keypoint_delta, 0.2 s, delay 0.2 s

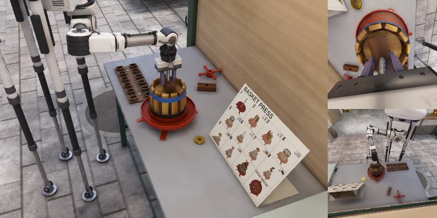R 12 829 1191, 0 100 0, -94 0 -34, 41. Base. Camera 1798, -1 64 77, 100 1 0

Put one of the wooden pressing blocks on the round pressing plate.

R500498500510500505490500498 B500500500
